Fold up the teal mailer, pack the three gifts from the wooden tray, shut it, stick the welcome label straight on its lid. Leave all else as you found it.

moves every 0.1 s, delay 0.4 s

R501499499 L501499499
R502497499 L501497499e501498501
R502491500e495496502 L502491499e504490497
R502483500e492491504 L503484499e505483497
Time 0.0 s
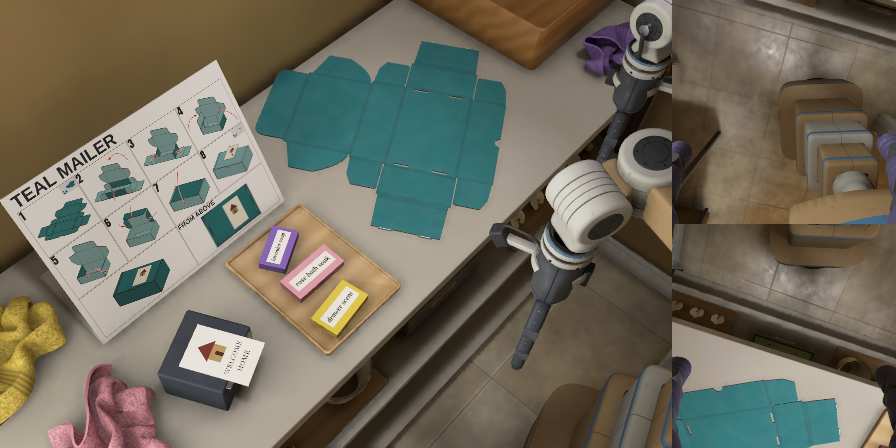C555 R610724449500600500455500411126t500426646i500574647e668659452 L566716365500600500545500589126t500575646i500426647e608657328

R501478499e491486501 L502478499e503480501
R501473499e492482496 L501472500e501481508
R501473499e494480494 L501472500e499481509
R501475499e497479495 L501475500500500500500e498481505
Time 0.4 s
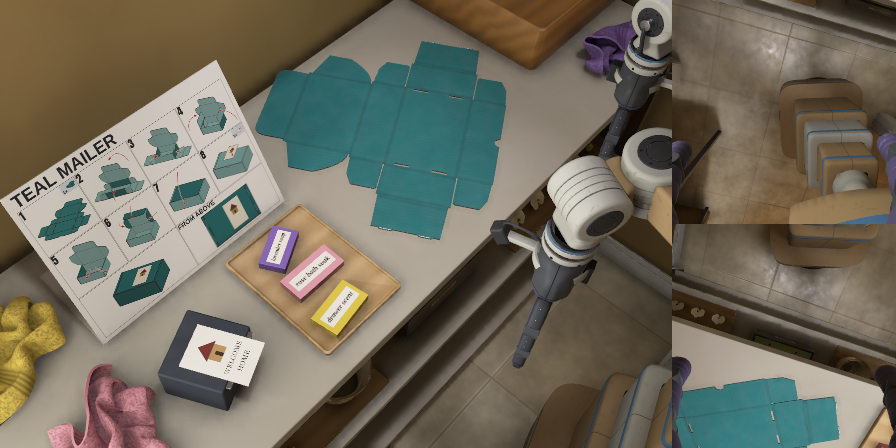C555 R610721449500600500455500411126t500426646i500574647e668657453 L566713365500600500545500589126t500575646i500426647e609655327

R501476499e498479496 L501476499e499480504
R501477499e498479498 L501477499e498480504
R501478500e498480498 L501477499e498481504
R501478500e498480499 L501478500e499481503
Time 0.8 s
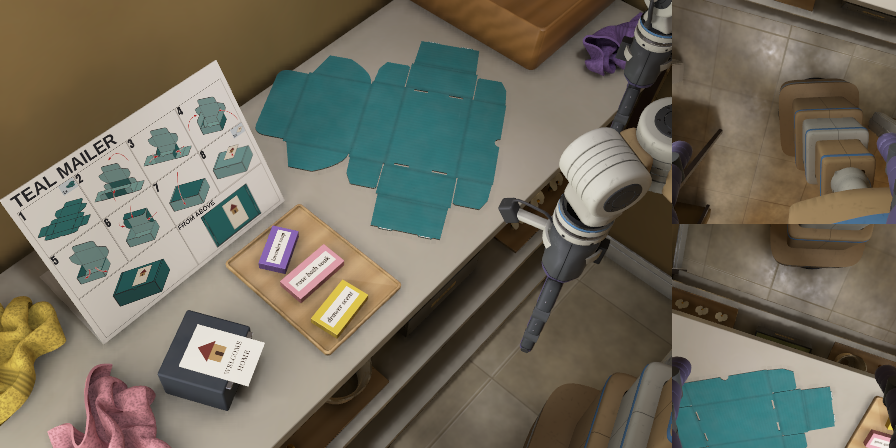C555 R610710449500600500455500411126t500426646i500574647e666650452 L566702365500600500545500589126t500575646i500426647e610646328

R502479499e498480500 L501479500e499480503
R502481499e498481504 L501481500e498480501
R501487500e498486505 L501487499e496485499
R501494500
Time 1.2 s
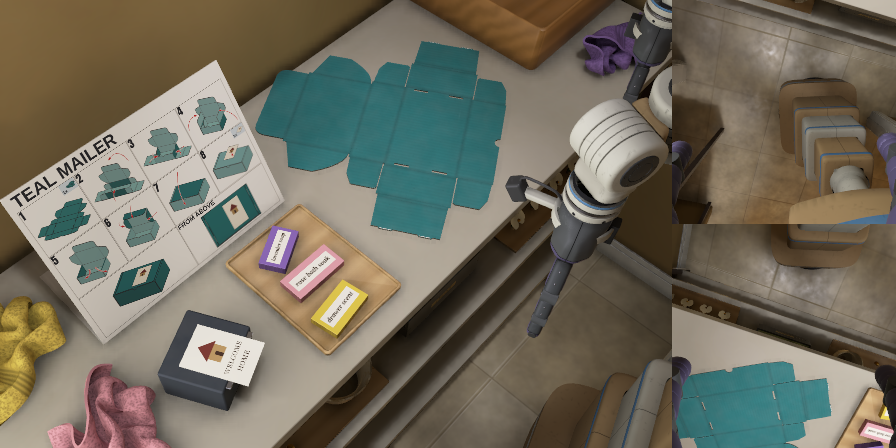C555 R610700449500600500455500411126t500426646i500574647e666639451 L566692365500600501545500589126t500575646i500426647e610637329

L501499499
hold
hold
hold
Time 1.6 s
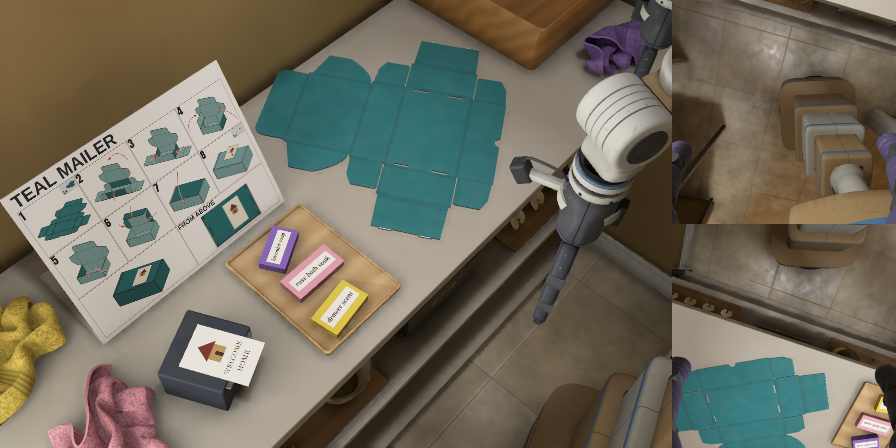C555 R610694449500600500455500411126t500426646i500574647e666631453 L566685365500600500545500589126t500575646i500426647e609628329

R496506505502493499500t500506500i500493500 L502508501499492501500t500493500i500507500
R489515512504484499500t500512500i500488500e490504493 L502518504499484502500t500488500i500512500e482505491
R482523517505477498500t500511500i500489500e486506492 L502526506499477502500t500489500i500511500e480506487
R479526520506473497500t500509499i500490499e481510492 L503530507499472503500t500491500i500511500e482507490
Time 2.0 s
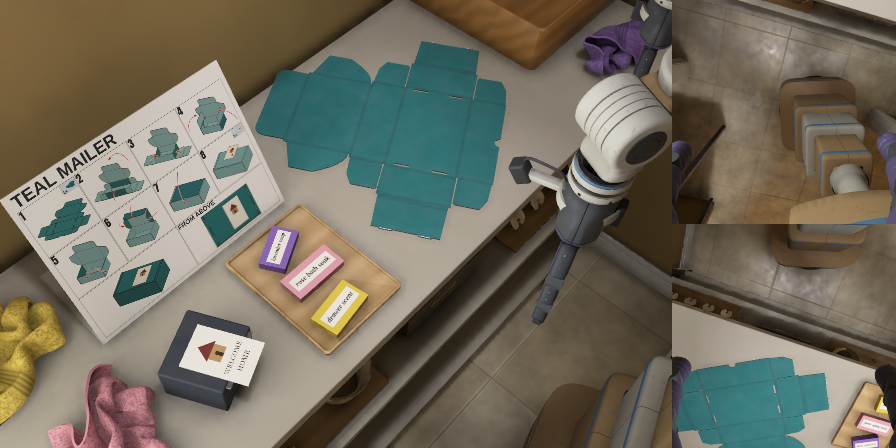C555 R610694449500600500455500411126t500426646i500574647e666631453 L565686365500600500545500589126t500575646i500426647e609628329

R478528522506471498500t500506500i500489500e476515495 L504532508498470503500t500494500i500511500e483508496
R478528523506471498500t500506500i500489500e476519500 L504532509499470503500t500495500i500511500e483511503
R478529524507470498500t500506500i500488500e474523502 L504533510499469504500t500495500i500511500e484512507
R478529524507470498500t500507500i500489500e475525504 L503533509498469504500t500493500i500511500e484514511
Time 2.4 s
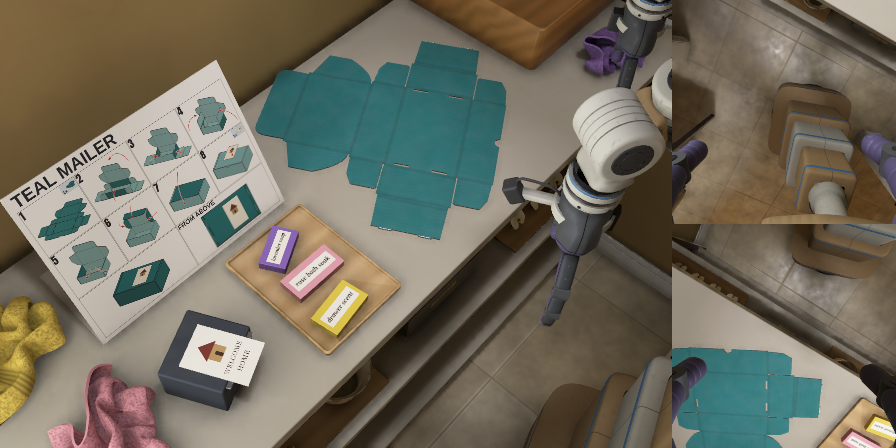C555 R604702455503600506479507402107t500438646i500561647e662633450 L566695367498600497520503598107t500562646i500438647e604630325

R478528523507470498500t500507500i500489500e477526506 L503532508498470503500t500492500i500511500e483517514
R478529523507470498500t500508500i500488500e478528507 L503533508499469503500t500492500i500511500e483519515
R479529523507470498500t500508500i500488500e480529508 L503533508499469503500t500492500i500512500e488517517
R479529523507470498500t500508500i500488500e482530508 L503533508499470504500t500492500i500512500e489518519
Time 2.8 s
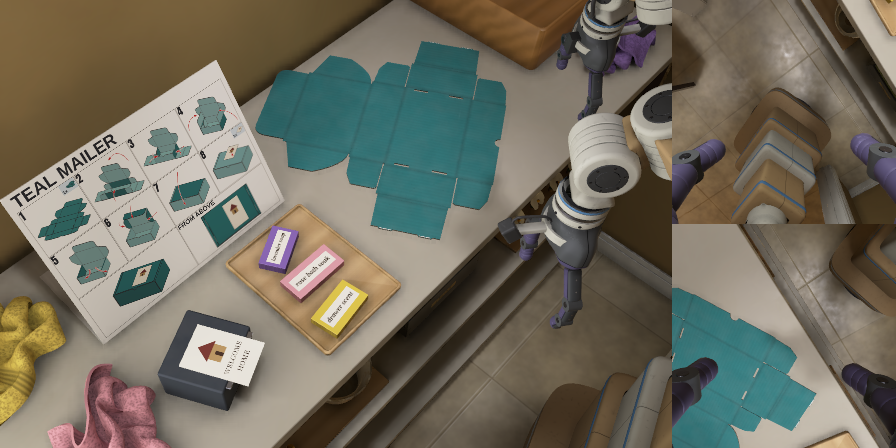C555 R594715466502599516523515404085t500446646i500547647e652640449 L566710371495600493475506597086t500555646i500452647e597634325

R479528523507470498500t500508500i500488500e483531508 L503532508498470504500t500492500i500512500
R479529523507470498500t500511500i500487500e484532508 L503533509498470503500t500489500i500513500
R479529523507470498500t500512500i500488500e486532508 L503533509499470503500t500488500i500513500
R479529523507471498500t500512500i500494500e488534507 L503532508499470503500t500488500i500506500
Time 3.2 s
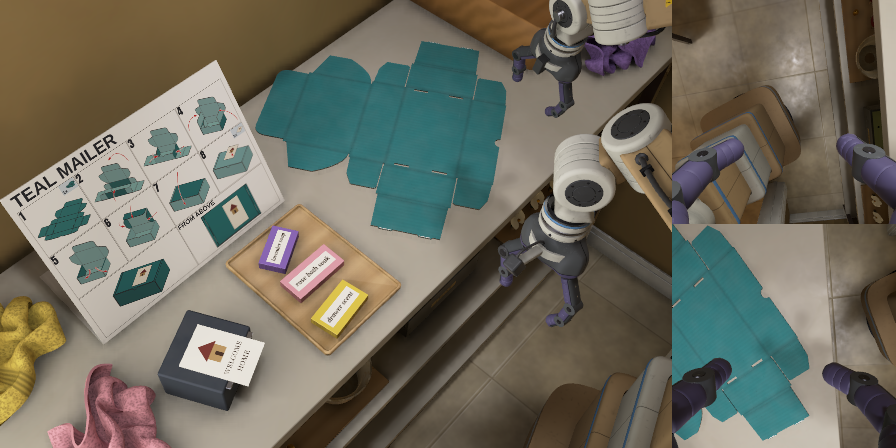C555 R584728476498597525563521425061t500456646i500534647e643652452 L567725375495599487434506575062t500544646i500465647e590641331

R479528523507471498500t500512500i500495500e489536506 L503532507498470503500t500487499i500505499
R479527522507471498500t500512500e490537504 L503532507498471504500t500490499i500502499
R484521518506477499500t500505498i500489496e492532501 L502524506499477503500t500494498i500512496e499518515
R491513511504485500500t500504500i500499500e495523499 L502515503500486502500t500496500i500502500e501510510
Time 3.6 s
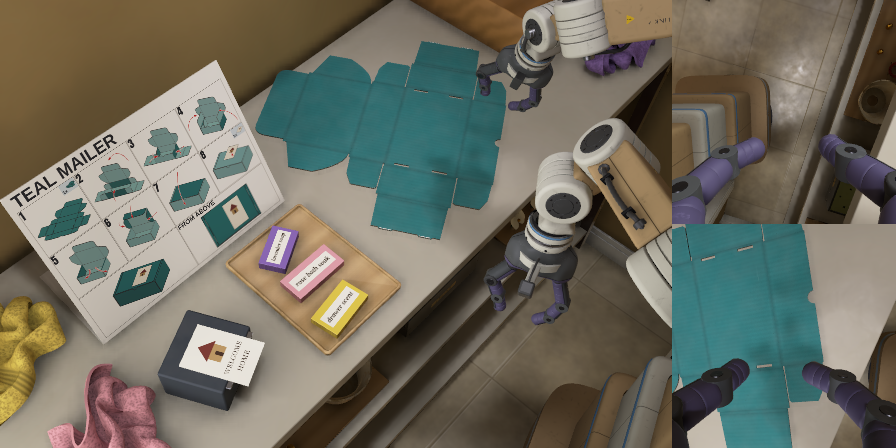C555 R574741487490594531590522462034t500469646i500519647e637664456 L568740379497598483407504537034t500531647i500480647e585651340

R497505505t500502500 L502506501500493501500t500494498i500508497
R501501501501498501500 Lt500485495i500518492
Lt500499500i500501500
Rt500501500i500501500 Lt500504503i500490504
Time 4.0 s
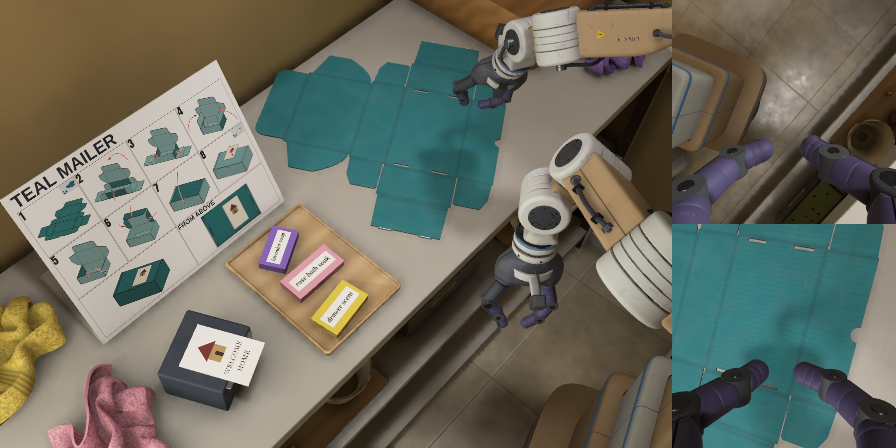C555 R565752496481592533598521499015t500481645i500512645e633678458 L568752382501598479400501500015t500519645i500487645e583661347

Lt500506503
hold
hold
L502498498
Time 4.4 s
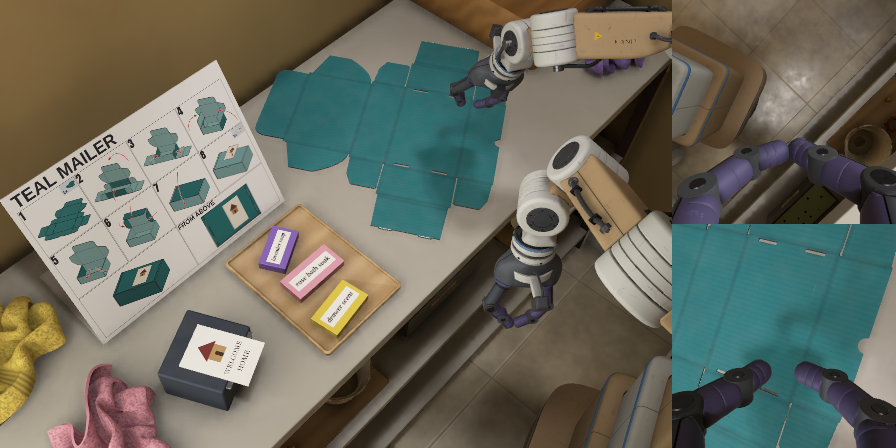C555 R564753497479592534598521504016t500483646i500515647e632681458 L569754382501598479400500496002t500512644i500494643e583662348

L502497497
hold
hold
hold
B502499498
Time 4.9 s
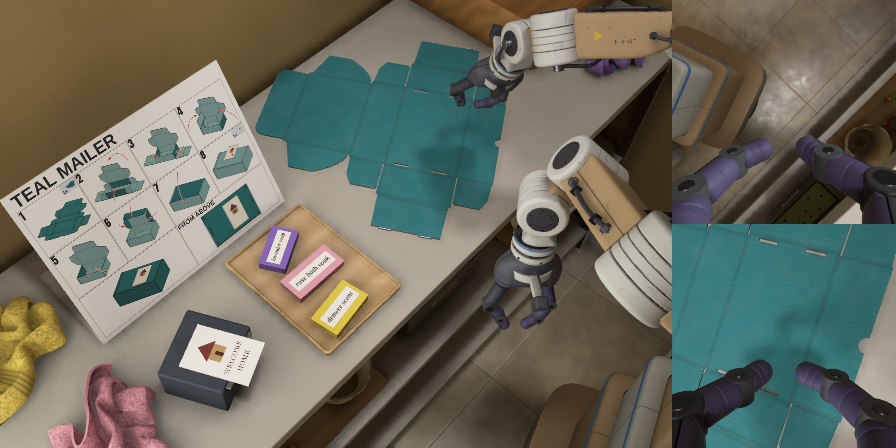C555 R564753497479592534598521503016t500484646i500516647e632681458 L569753382501598479400500496016t500516646i500484646e583662348

B508496492
B515492484
L500500502 B521488477
B527485472
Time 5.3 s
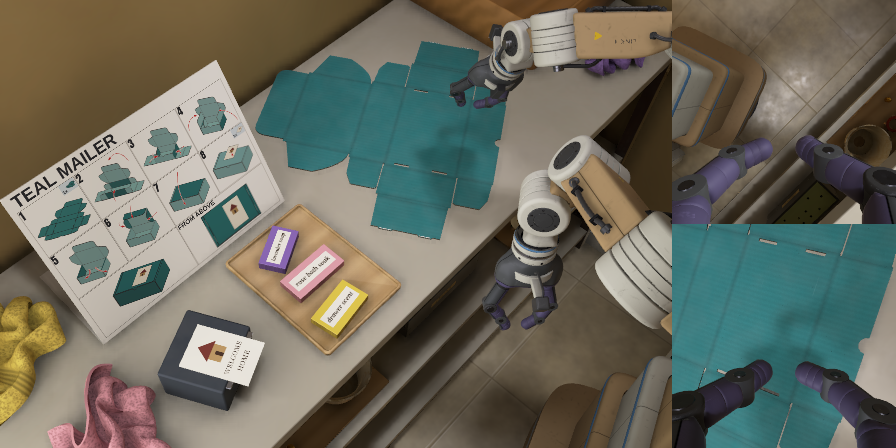C555 R564753497479592534598521503016t500484646i500516647e632681458 L569753382501598479400500496016t500516646i500484646e583662347

B531483467
B534481464
R504497498 B536480462
B535480462
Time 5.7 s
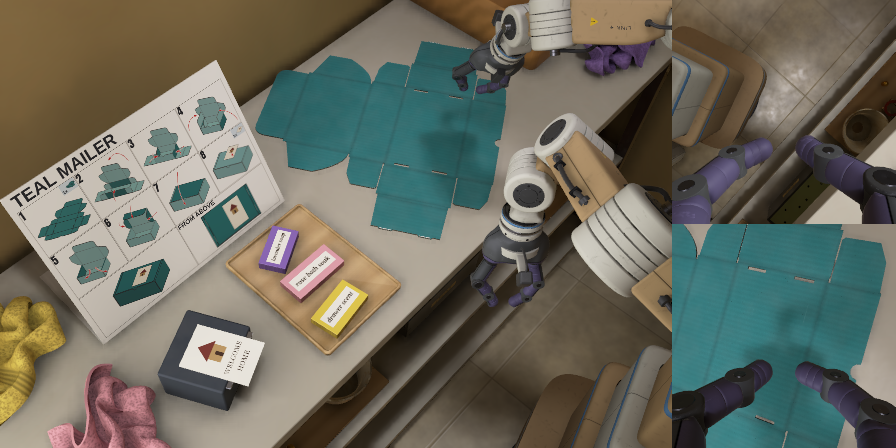C555 R566753509481592535598521498016t500484646i500516647e632681465 L565753395500598480400501502016t500516646i500484646e578662357

B535481463
B532483467
B528485471
B523487475
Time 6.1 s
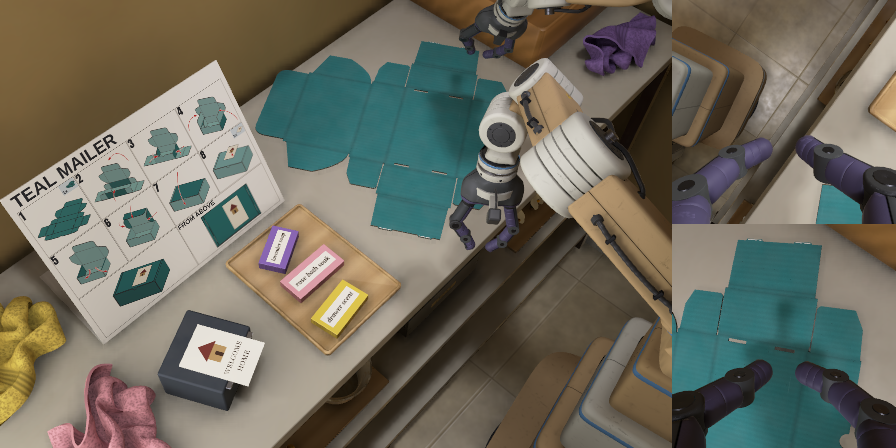C555 R573753535485592537597521487016t500484646i500516647e634681483 L559753421498598479401501513016t500516646i500484646e568662381

B516491483
B510495490
hold
hold
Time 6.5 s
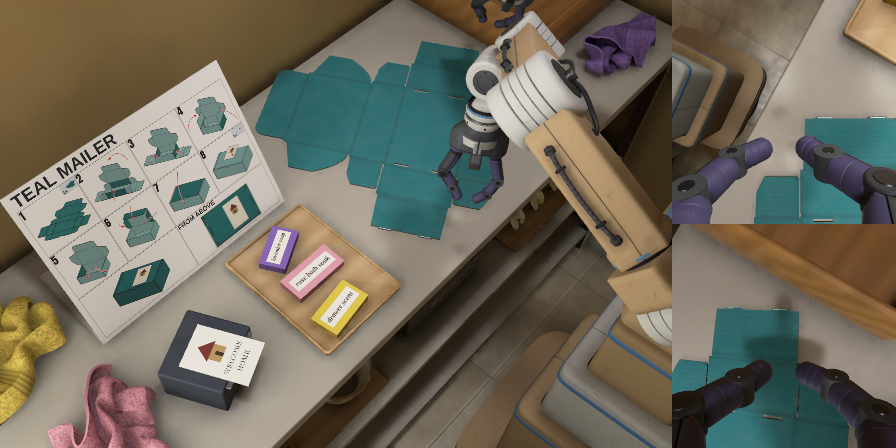C555 R581753557488592538595521478016t500484646i500516647e638680500 L557753445496598480403500522016t500516646i500484646e561662405

hold
hold
hold
hold
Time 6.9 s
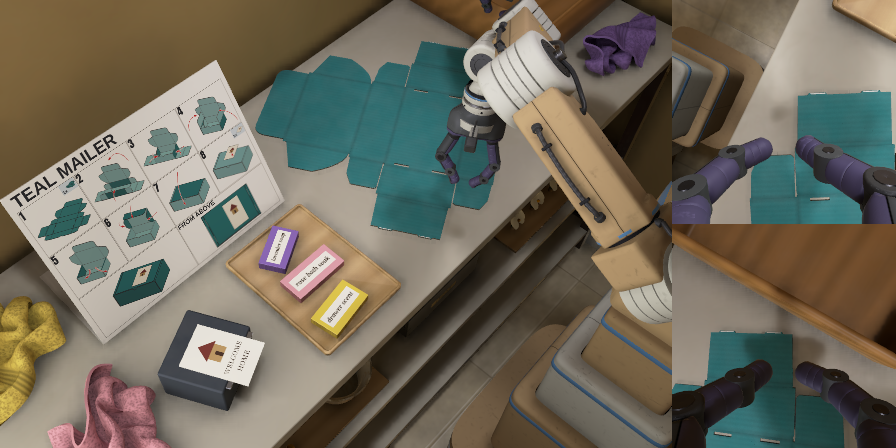C555 R584753562489592538595521476016t500484646i500516647e639680506 L556753451495598480403500525016t500516646i500484646e559662413

hold
hold
R503507494500500499500 L503508501
R504517490e497515499 L506518505
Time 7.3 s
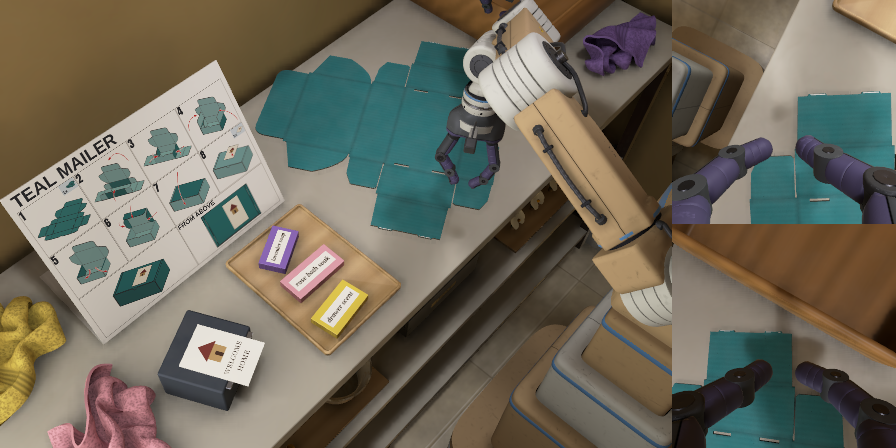C555 R584753562489592538595521476016t500484646i500516647e639680506 L556753451495598480403500525016t500516646i500484646e560662414

R505526487500500498500e496521499 L508527509
R507531485500500497500e496522498 L510531510
R507533484500500497500 L510533510
R506534484500500498500 L510534510
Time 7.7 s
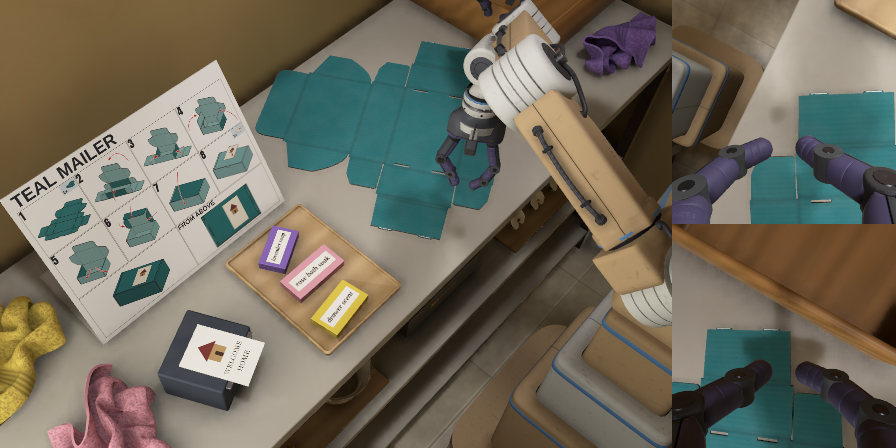C555 R584756561490592538595520476016t500484646i500516647e639681506 L557756451495598480403500525016t500516646i500484646e560663414

R505534486 L508534508501500501500
R505533488500500501500 L506534506e507534511
R504526492501500503500 L503527504
R502516496 L502517501
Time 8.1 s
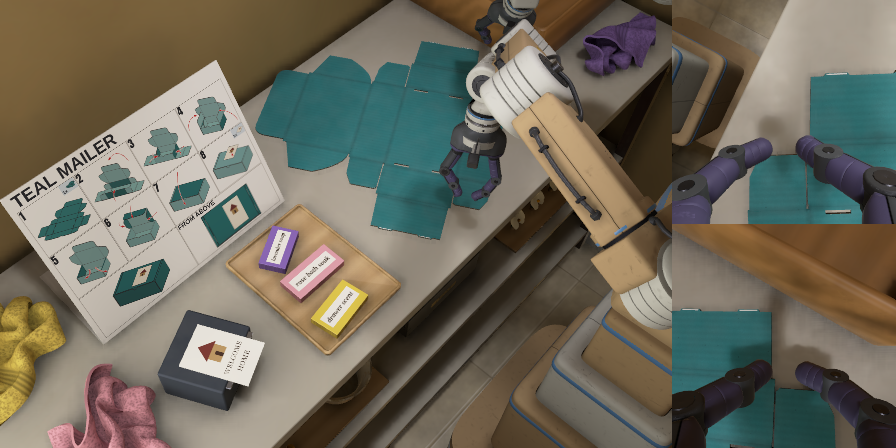C555 R586770555494592538596517476016t500484646i500516647e638689506 L561770456496598479403501525016t500516646i500484646e563673421

R502508497500500502500 L501508499
L501501498501500500500
hold
hold
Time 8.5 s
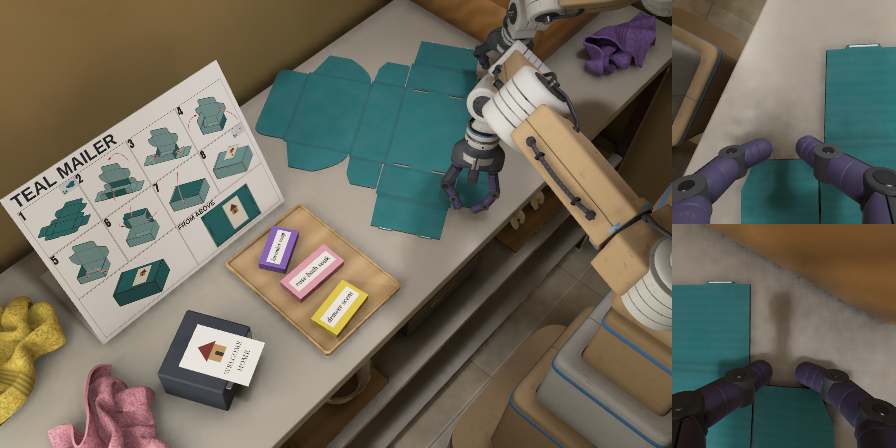C555 R587783552492592539595519476016t500484646i500516647e639695508 L563784459495598480403500525016t500516646i500484646e566686425

hold
hold
R502497498
R503496497
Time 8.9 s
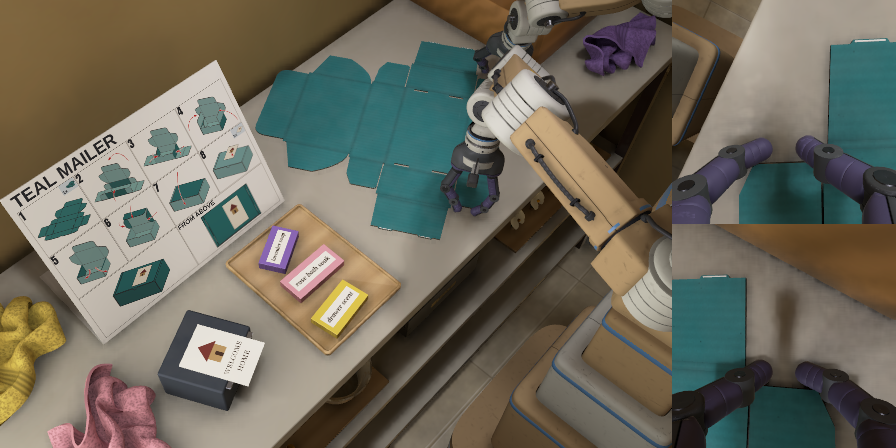C555 R587784551491592538595520476016t500484646i500516647e640697508 L563785459495598480403500525016t500516646i500484646e566688426

R504496497
hold
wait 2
Le500507501
L500499499e500513500
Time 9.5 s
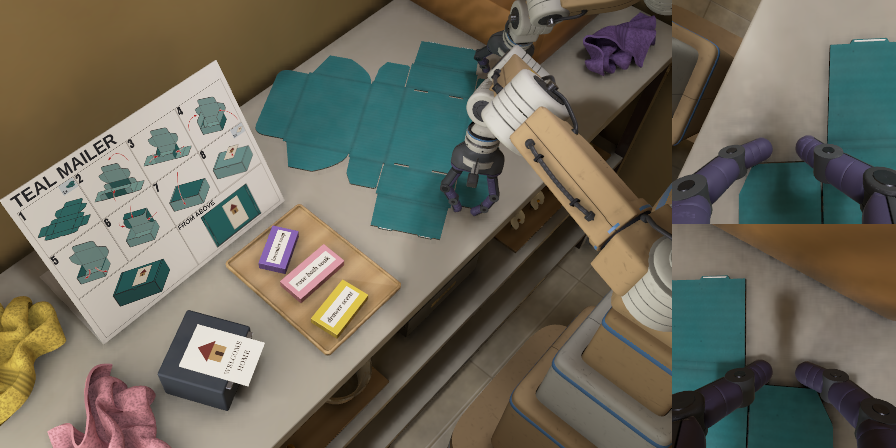C555 R587784551491592538595520476016t500484646i500516647e641696509 L563785459495598480403500525016t500516646i500484646e566688426

Le500515500
Le500515501
R501501495500500499500 L502501500
R500504492500500498500 L503504503
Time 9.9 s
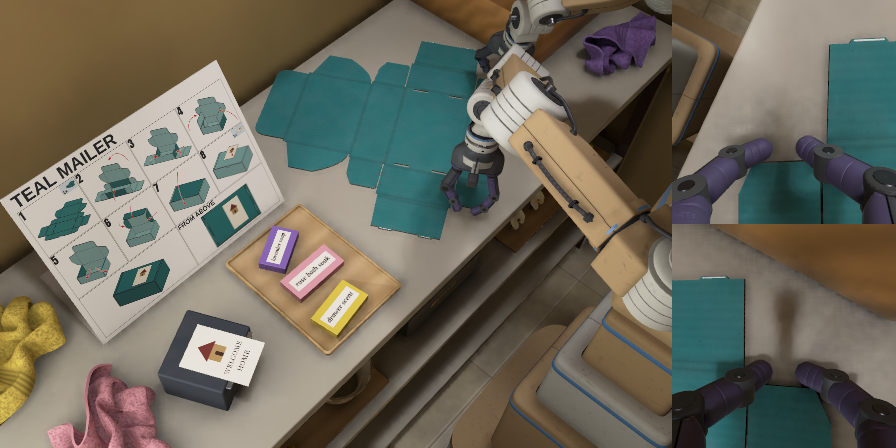C555 R587784551491592538595520476016t500484646i500516647e641696509 L563785460495598480403500525016t500516646i500484646e566688425

R500502490 L504503506
R501500490500500499500 L504502506
R506500488497502496500 L502502499502502500500
R512501482492504493500 L500502491504506499500
